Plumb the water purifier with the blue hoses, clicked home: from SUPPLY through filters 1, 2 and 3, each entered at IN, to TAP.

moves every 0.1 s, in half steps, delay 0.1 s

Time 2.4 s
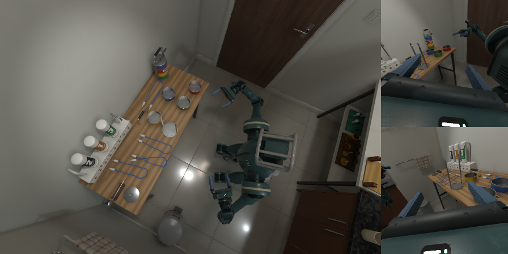C573 R566790384417507444444502583110e663839406 L559779256485507599591539511110e579847186

hold
R500496500 L500496500
R500488500e500488500 L500488500e500488500
R500474500e501474498 L500474500e502474501
R500462500e501462498 L500462500e502462501
R500454500e499456502 L500454500e498454499
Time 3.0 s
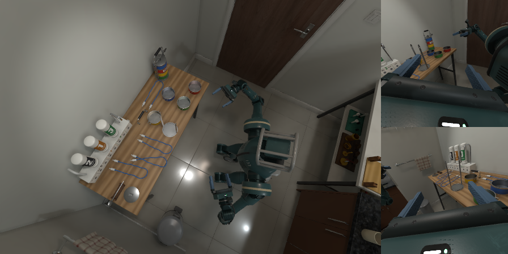C573 R566784384417507444444502583110e663834406 L559774256485507599591539511110e579842186

R500448500e497452505 L500448500e495448497
R500450500e498452504 L500450500e495450497
R500456500e499456502 L500456500e498456499
R500458500e500460500 L500460500e500460500
R500458500e500460500 L500458500e500458500
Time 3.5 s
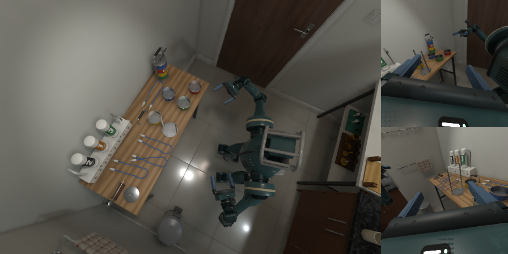C573 R566771384417507444444502583110e662821407 L559761256485507599591539511110e578829185

R500458500e500458500 L500458500e500458500
R500460500e500460500 L500460500e500460500
R500464500e501462498 L500462500e502464501
R500462500e501462498 L500460500e502462501
R500460500e501458498 L500460500e502460501
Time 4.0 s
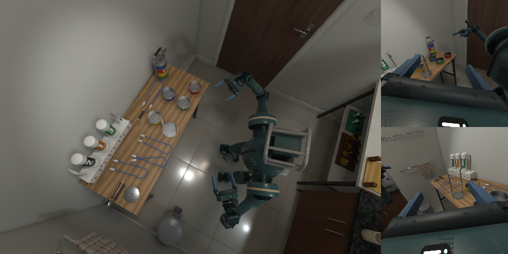C573 R565760384417507444444502583110e662810407 L559749256485507599591539511110e578818185

R500460500e500458500 L500460500e502460501
R500458500e500458500 L500458500e500458500
R500462500e501462498 L500462500e504462502
R500472500e505468494 L500472500e509472504
R500488500e504482495 L500488500e507488503
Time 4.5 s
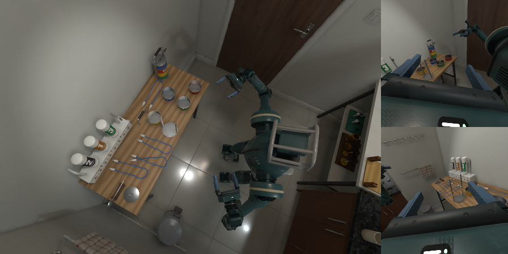C573 R566750384417507444444502583110e663799406 L559739256485507599591540511110e579808186

R500496500
hold
hold
hold
hold
B503503498
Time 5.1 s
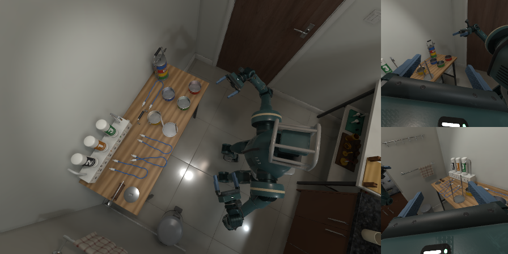C573 R566750384417507444444502583110e663799406 L559739256485507599591539511110e579808186

B509507494
B515512490
B520516487
B525521484
B530525481
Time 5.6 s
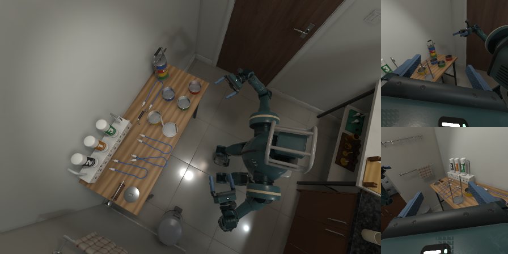C573 R561750382416507447447502585110e658799400 L550739255488507599591540508110e566808182

B534528478
B538530476
B541532473
B543534472
B544535471
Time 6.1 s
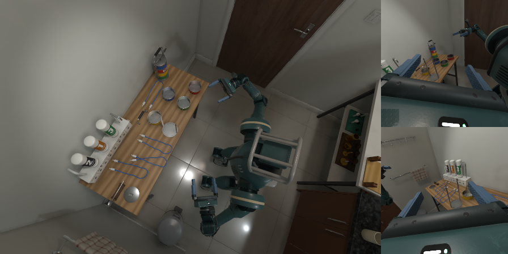C573 R548750375411507455455502589110e646799384 L526739250497507600592539500110e533807176

B545536471
B545536471
B544536471
B543534472
B540532474
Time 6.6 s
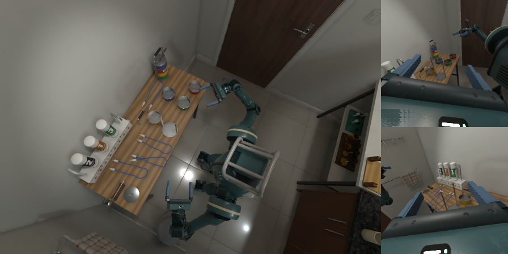C573 R531750369407507465465502594110e630799367 L495739247508507599591539490110e495807173

B537530476
B534528478
B530524481
B525520484
B520516487
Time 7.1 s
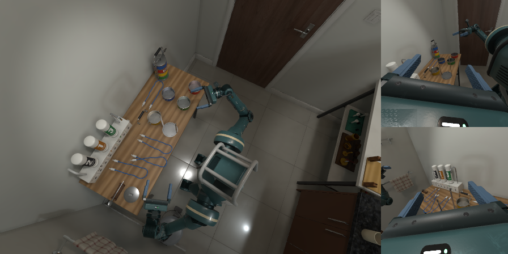C573 R518750366404507473473502596110e617799357 L471739247517507598590539482110e467807174

B514511490
B508507494
hold
hold
hold
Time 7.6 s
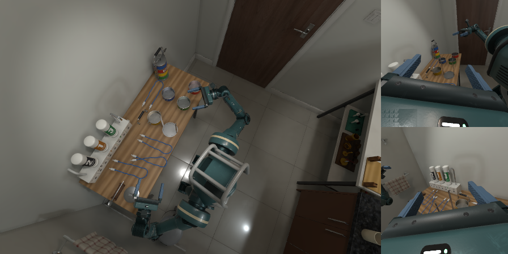C573 R514750366403507475475502597110e614799354 L465739248519507598590539480110e461807174

hold
hold
hold
hold
L478490509495488497460
L455482520491476496460
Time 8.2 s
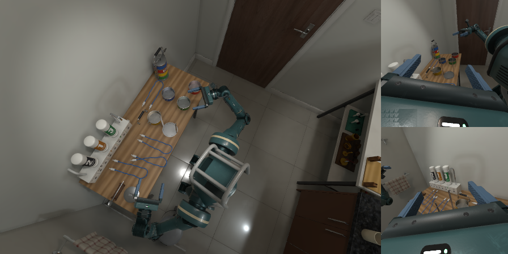C573 R514750366403507475475502597110e614799354 L465739248518507598590539480110e460806173

L443488526487470494460
L440500528486468491460
L435510529486466491460
L433518528488466492460
L435526529489466490467e491480496
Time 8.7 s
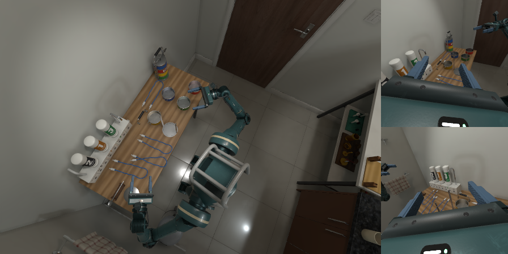C573 R514750366403507475475502597110e614799354 L449738256490519598595532503066e455794167

L435534529490466488500e491486505
L435540529490466488500e491492505
L434546526490466488500e491496509
L434552526490464488500e491502518
L437556525492466489500
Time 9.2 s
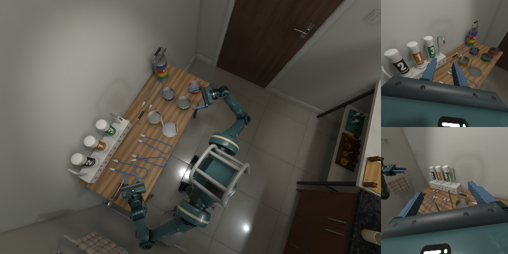C573 R514750366403507475475502597110e614799354 L431749263463530588592523530038e453792170

L437562525493466488500
L437566525494464486500
L439570524494464486500
L439574524494466488500
L440578522495466487500
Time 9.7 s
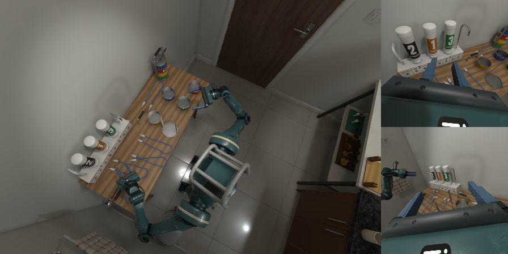C573 R514750366403507475475502597110e614799354 L414766270442541570580515558038e451796179

L442582523495466487500
L443584521497468488500
L446586520499468488500
L448586519499470488500
L451590519499470488500
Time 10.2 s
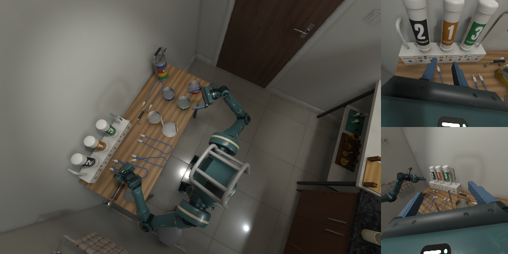C573 R514750366403507475475502597110e614799354 L398789276429551549561508579038e453804191

L456590518499470488500e499506529
L458590518501472489500e478472509
L457588515502474492500e468452502
L459590511502476492500e471452510
L464582509502478492500e480464519
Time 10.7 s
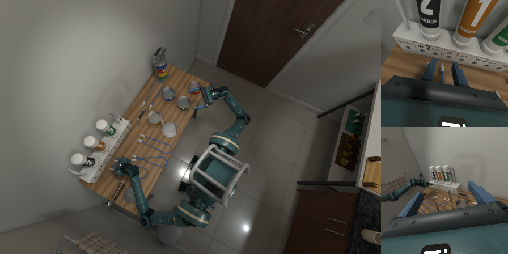C573 R514750366403507475475502597110e614799354 L386814282425558530539503592038e448798196

L472572507501484494500e486478524
L481554506502490496500e493488519
L488536503502494496500e497496514
L495518502e498498508
hold
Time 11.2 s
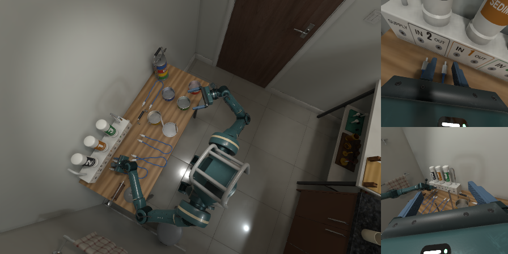C573 R514750366403507475475501597110e614799354 L380829283424562522528500596038e446795200

hold
hold
L500514504e498496504
L498530508e497494510
L497536510e498496513
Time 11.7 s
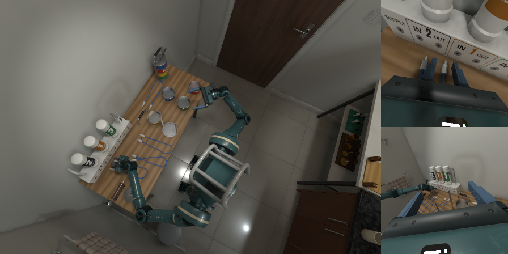C573 R514749366403507475475502597110e614799354 L380832284425562522528500596038e446794201

L498534508e497494510
L500530509e497494512
L498530508e499496511
L500528504e498496508
L500522500e498496504
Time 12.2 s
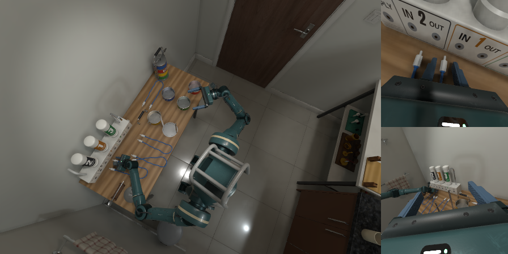C573 R514750366403507475475502597110e614799354 L379841286425562522528500596038e445793204

L501512498e499498502
L500504500
hold
hold
L500500500500500500463
hold
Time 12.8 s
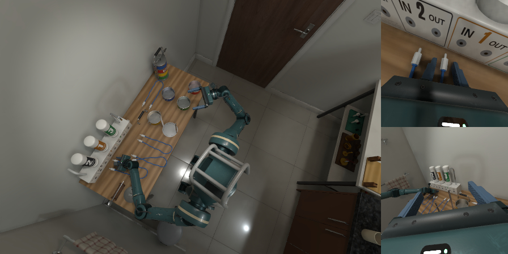C573 R514750366403507475475502597110e614799354 L379843286425562522528500596038e445793205

hold
hold
hold
hold
hold
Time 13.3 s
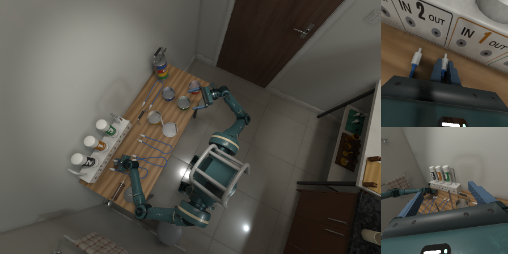C573 R514750366403507475475502597110e614799354 L379843286425562522528500596014e445793205

hold
L500496500
L504480497500502500500
L506462496500506500500
L515454496500514500500
L521456502500522500500
L511474514499524497500
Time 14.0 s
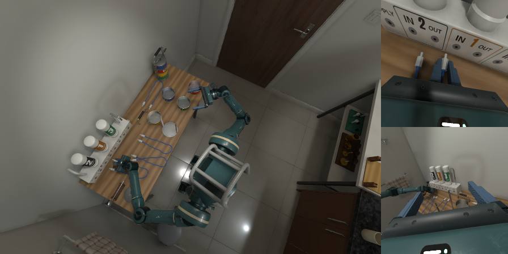C573 R514750366403507475475502597110e614799354 L382834286427562529538500593014e444789198

L496494527499520497500
L485506526500512500500
L481506517500506500500
L488502507
hold
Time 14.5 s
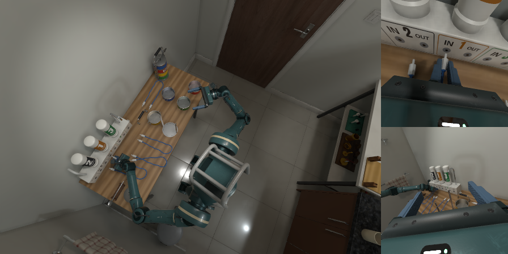C573 R514750366403507475475502597110e614799354 L380834291431563537547500588014e443788201

hold
L495502502
L490504506
L490502506
L493500505
L492500503
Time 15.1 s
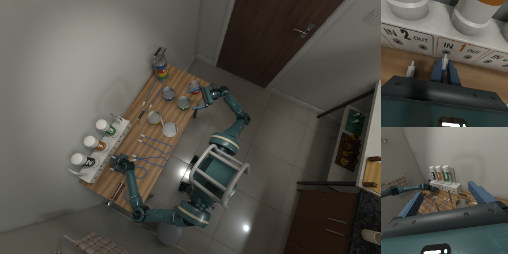C573 R514750366403507475475502597110e614799354 L378834292431563537547500588014e443788203

L492500503
L491500505
L493500505
hold
hold
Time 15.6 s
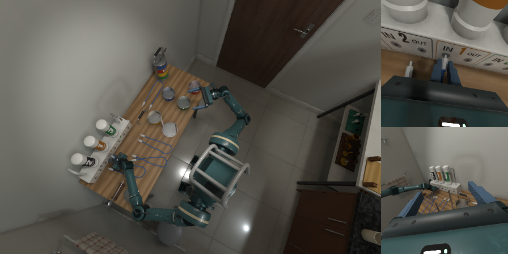C573 R514749366403507475475502597110e614799354 L376834293431563536547500588014e443787204

L488500507
L479500512
L471500515
L467500517
L462500519
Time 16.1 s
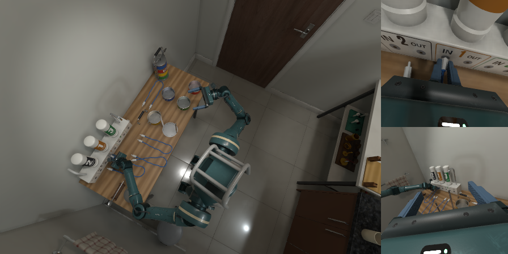C573 R515749365403507475475501597110e614799354 L375834293432564536547500588014e443787208

L459500520
L463500517
L468498516
L480498510
L494498504e498496490
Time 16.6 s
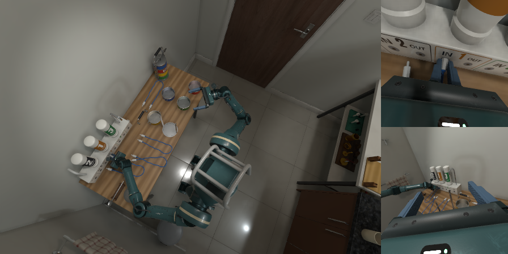C573 R515749365403507475475501597110e614799354 L374834294433565535547500588014e443787208

L500498500
L505498498
hold
hold
L505498498500500500523
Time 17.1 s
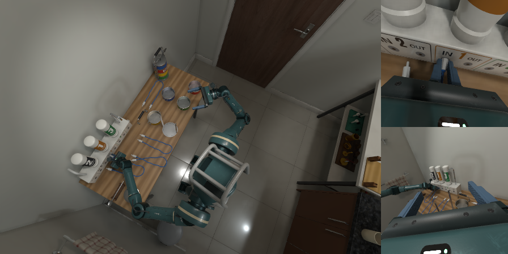C573 R514750366403507475475502597110e614799354 L374834294431563536547500588014e443786207

hold
hold
hold
L503498499
L510476489
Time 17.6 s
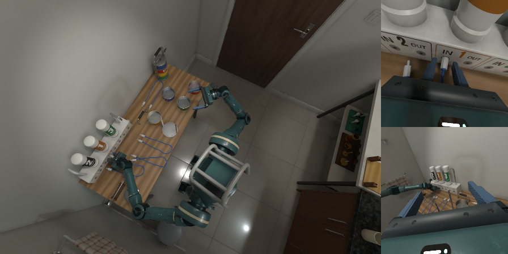C573 R514750366403507475475502597110e614799354 L374834293431563536547500588037e443786206

L516456472500496500500
L509464440499486497500
L497490414499476497500
L484516410499474497500
L478534425497478496500
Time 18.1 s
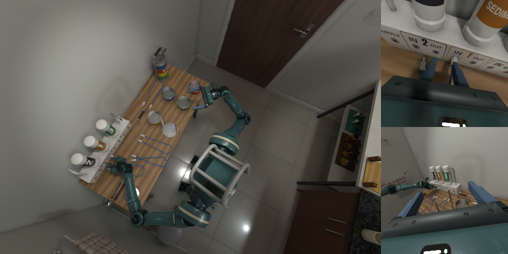C573 R514750366403507475475502597110e614799354 L376828279428564528536500593037e443785193

L481538453499486497500
L485534480501492498500
L492520494
L498508499
hold
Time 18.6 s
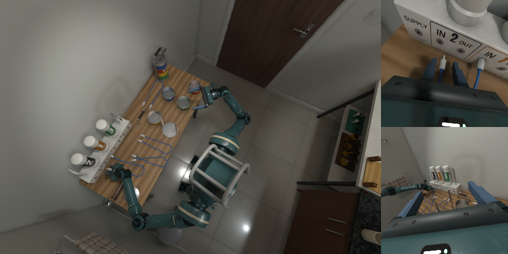C573 R514750366403507475475502597110e614799354 L372836270427565520527500596037e444787192

L500500500
L499502502
L495510502
L490520502498502499500
L490524502
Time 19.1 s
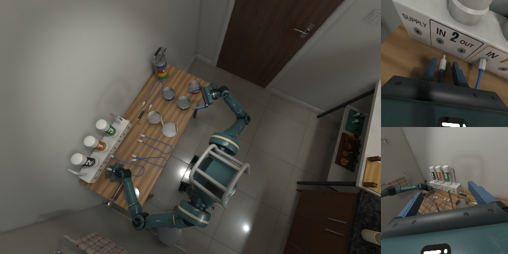C573 R514750366403507475475502597110e614799354 L371838271427566521527500596037e444788193

L493522501
L497520501e500502504
L500516500
L500508500
L500504500
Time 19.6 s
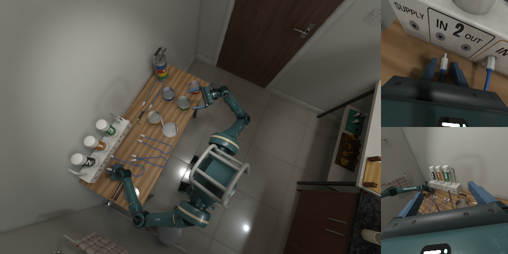C573 R514750366403507475475502597110e614799354 L370843271428566521528500596037e444789195

hold
hold
L500500500500500500463
hold
hold
hold
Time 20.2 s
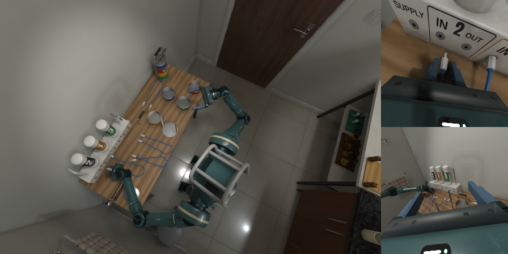C573 R514750366403507475475502597110e614799354 L370843271428566521528500596019e444789195

hold
hold
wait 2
L501494498
L504470495
L507442490500502500500
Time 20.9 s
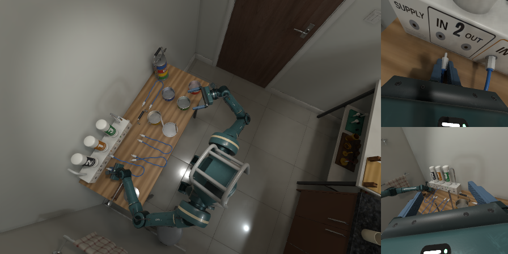C573 R514750366403507475475502597110e614799354 L370840270427566520527500596014e444788194

L511420481500504500500
L513410469500506500500
L510410456500508500500
L505420444501510498500e507452430
L492448429501514498500
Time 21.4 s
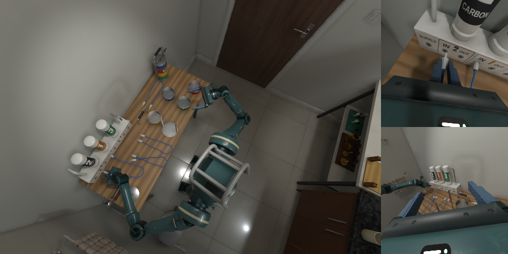C573 R514750366403507475475502597110e614799354 L373818260429566525534500594014e444778179

L479482423500516500500
L466530441500516500500
L458568468498514499500
L457582492498510499500
L463574507500506500500
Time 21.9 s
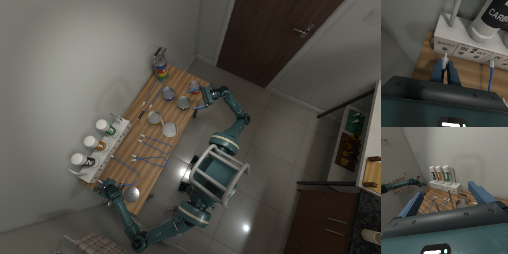C573 R514750366403507475475502597110e614799354 L364827248433566534546500589014e447778171

L471552515
L477532515500502500500
L487514509
hold
hold
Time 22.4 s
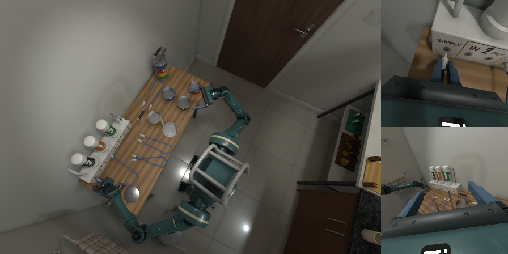C573 R514750366403507475475502597110e614799354 L359834251434566535547500588014e445782178

hold
hold
L495500502
L489498504
L490498506
L491498505
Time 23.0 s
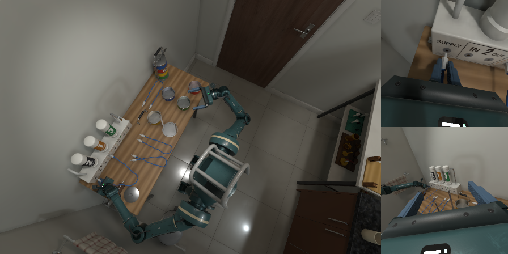C573 R514750366403507475475502597110e614799354 L357834251434566535547500588014e445782179

L492498503
L492500503
L493500505
L491500505
hold
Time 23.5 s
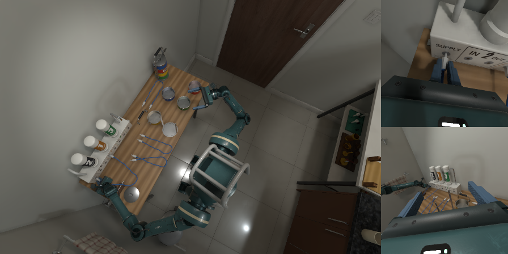C573 R514750366403507475475502597110e614799354 L356834253434566535547500588014e444782182

hold
hold
L488500507
L479500512
L471500515
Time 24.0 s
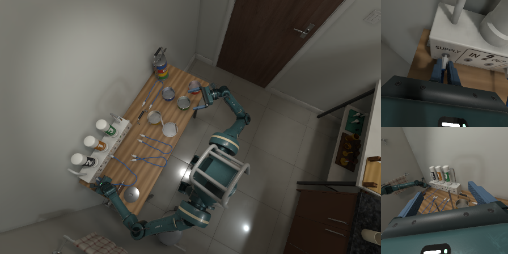C573 R515749366403507475475501597110e614799354 L354834253434567535547500588014e444782184

L468500516e491494538
L463500517
L464500518
hold
L468498516
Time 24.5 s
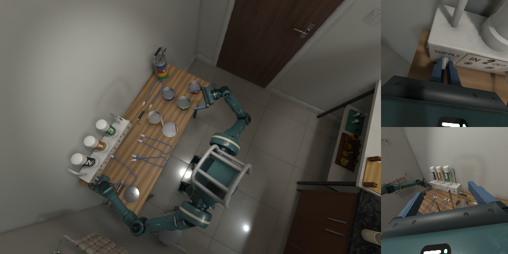C573 R516749365403507475475501597110e614799354 L353834254436569534547500588014e443781188

L480498508
L494498504
L500498500
L504498500
L504498500
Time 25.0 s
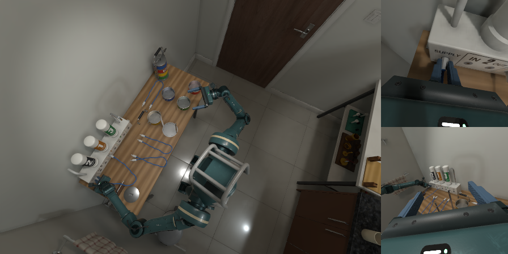C573 R514750366403507475475502597110e614799354 L353835254434567535547500588014e443781185

hold
hold
L505496498502500501510
L505496498500500500508
hold
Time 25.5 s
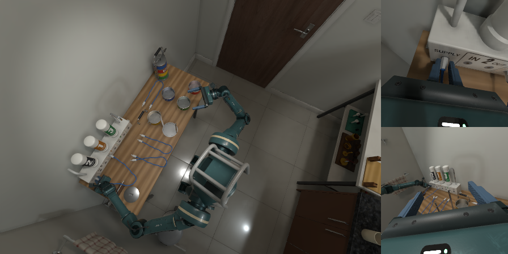C573 R514749366403507475475502597110e614799354 L354834254434566535547500588024e443781184

hold
L507492499
L522472500
L543462512500498500500
L564468529
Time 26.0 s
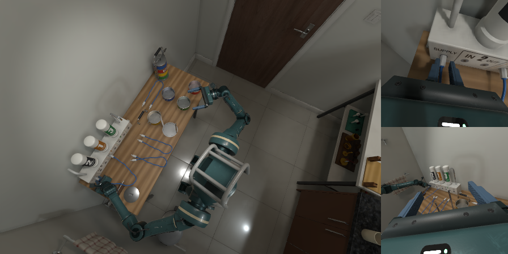C573 R514750366403507475475502597110e614799354 L359829254434567534546500589022e444779180

L575480543501496498500
L577490548499496497500
L578498555499496497500
L577504557499496497500e494508526
L575508556499496497500e494510530
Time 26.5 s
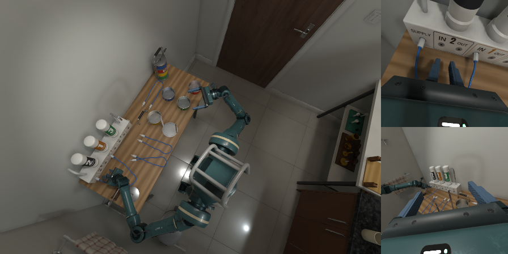C573 R514750366403507475475502597110e614799354 L380827268434568532543500590022e444781181

L575508556499496497500e493512537
L575510556499496497500
L574510558498496499500
L576514559499496497500
L574514558499496497500
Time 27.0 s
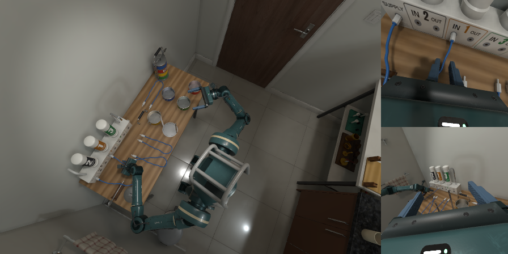C573 R514750366403507475475502597110e614799354 L400829283434569529540500592022e443786192

L567518555499496497500
L558520550499496497500
L542522538e505512545
L524526525500498500500
L509520513
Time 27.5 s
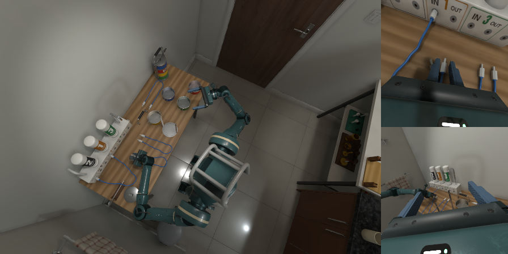C573 R514750366403507475475502597110e614799354 L414835295434570526537500593022e444791205

L502510505
hold
hold
L497512496498502499500
L496522494
